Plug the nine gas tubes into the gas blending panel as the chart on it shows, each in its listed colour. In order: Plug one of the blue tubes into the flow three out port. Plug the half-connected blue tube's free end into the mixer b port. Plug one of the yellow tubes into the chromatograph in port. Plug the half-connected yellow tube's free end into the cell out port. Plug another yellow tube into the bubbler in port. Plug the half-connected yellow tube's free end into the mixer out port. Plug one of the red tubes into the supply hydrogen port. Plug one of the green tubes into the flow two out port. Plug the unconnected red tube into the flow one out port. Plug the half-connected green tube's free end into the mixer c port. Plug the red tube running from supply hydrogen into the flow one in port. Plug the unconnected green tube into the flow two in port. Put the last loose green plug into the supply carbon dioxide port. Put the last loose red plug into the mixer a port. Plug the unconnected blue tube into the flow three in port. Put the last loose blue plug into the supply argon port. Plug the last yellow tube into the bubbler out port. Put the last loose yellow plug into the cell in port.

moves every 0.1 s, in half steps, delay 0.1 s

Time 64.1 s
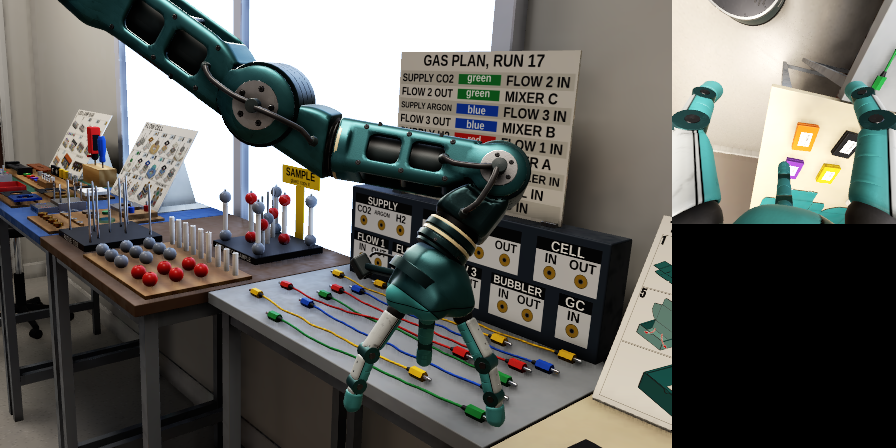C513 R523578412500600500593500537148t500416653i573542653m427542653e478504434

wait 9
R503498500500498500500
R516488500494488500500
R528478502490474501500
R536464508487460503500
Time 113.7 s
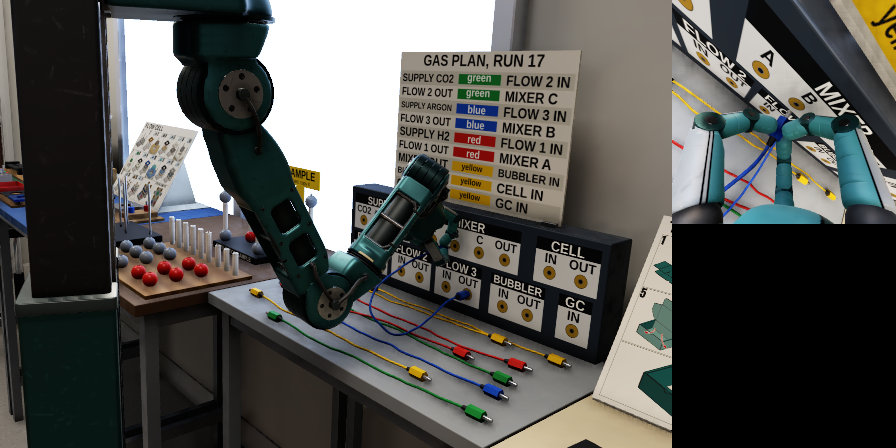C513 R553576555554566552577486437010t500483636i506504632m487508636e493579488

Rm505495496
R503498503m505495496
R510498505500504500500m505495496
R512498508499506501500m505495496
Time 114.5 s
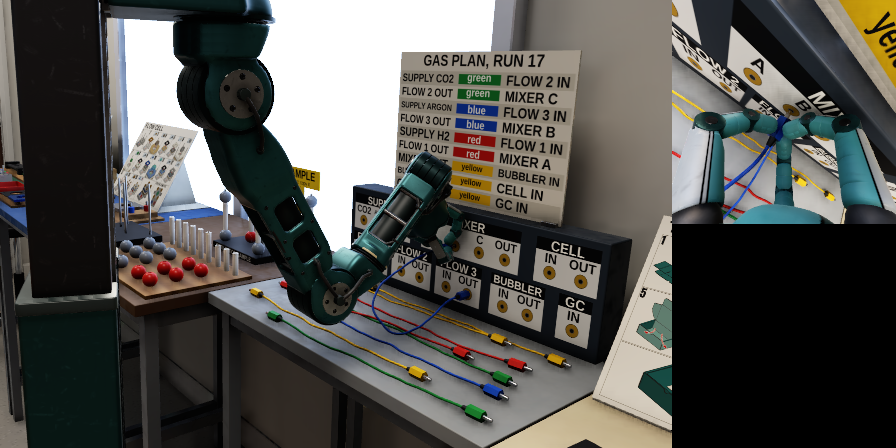C513 R556576557555567550575486435011t500483636i507504633m487508636e495577490

R503498503514498485500m505495496
R503498503517496480500m505495496
R503498503518496478500t500505496i498499498m506495495
R505498503515498481500t500505497i499499499m505495496
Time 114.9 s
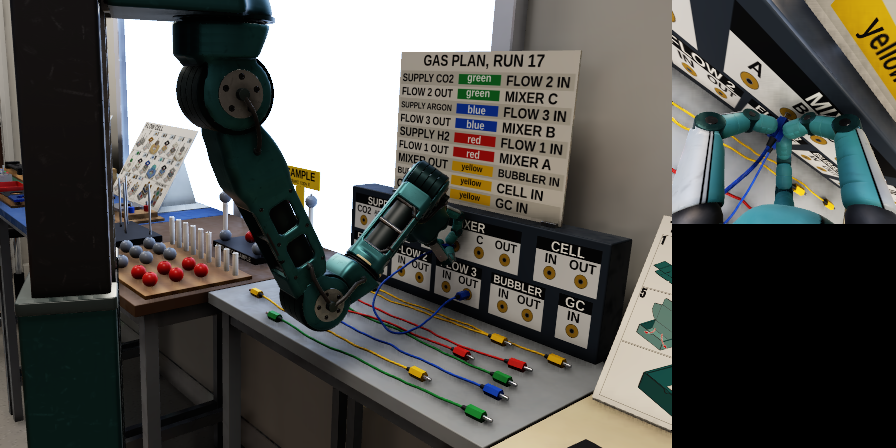C513 R557575558561556557575485435011t500483636i507504633m486508636e489581486

R507500505m507495495
R507500505t500505497i499499500m507494495
R508500506t500506496i498499499m509493494
Rm509493494
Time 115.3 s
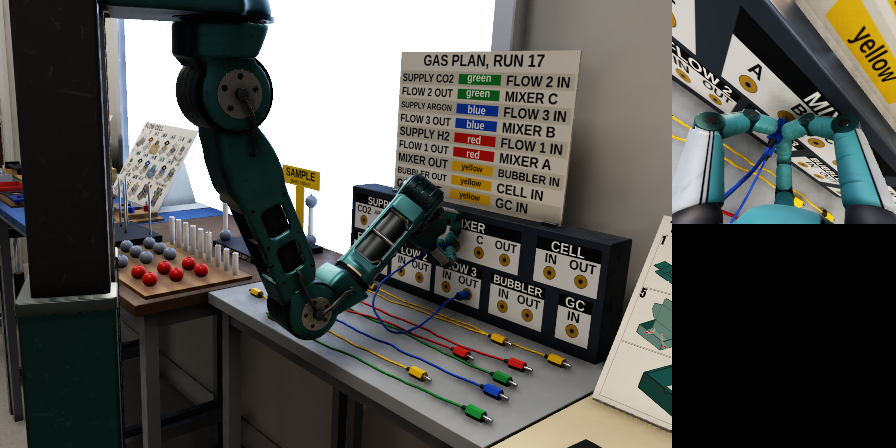C513 R557575558564549560574483435010t500483635i506503632m486508636e487581485

R505500503m508493494
Rm508493494
Rm508493494
Rm508493494
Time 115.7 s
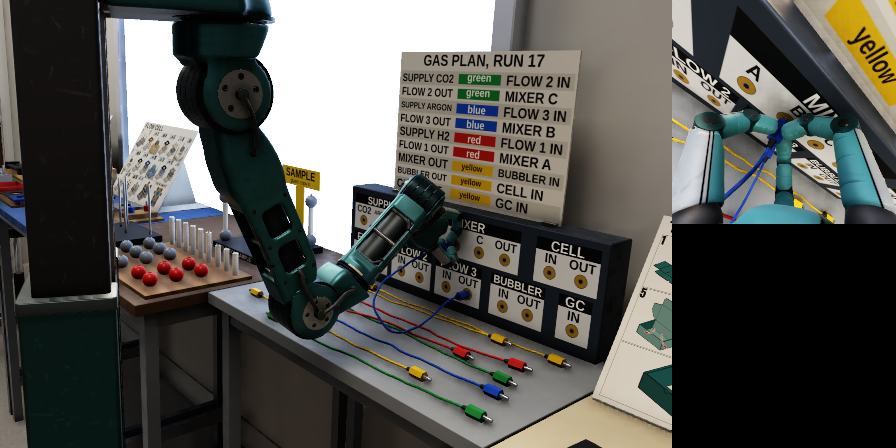C513 R558575559564549560574483435010t500483635i505503632m486508636e488581485

Rt500503498i499500499m504497497
R503500500t500500501i499500500m501500500
Rt500499500i501501500m499500500
Rt500498500i502501500m498501500
R500502500503502495500t500497500i503502501m498501500
R497504500511502485500t500497500i503502501m497502500
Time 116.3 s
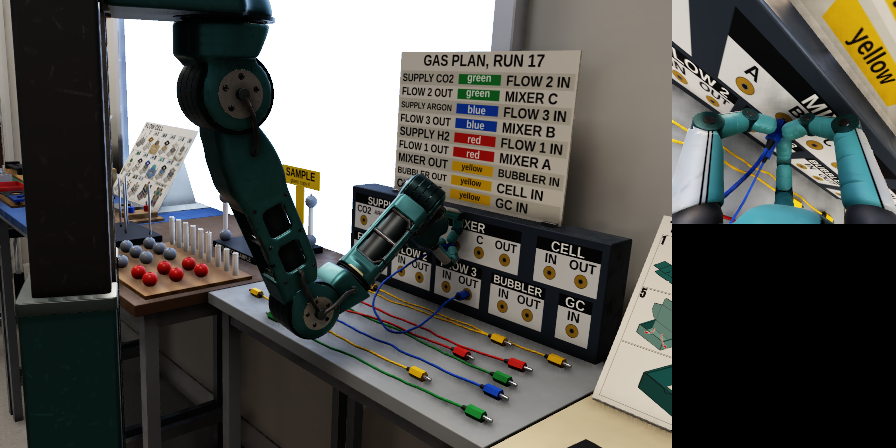C513 R558575559565547560573482434014t500481635i507504632m484509636e487582485

R493506498517504480500t500497500m498501500
R493506498518504478500t500499500i502501500
R493504498518504478500t500501500i507504501
R496504498517504477500i507504503
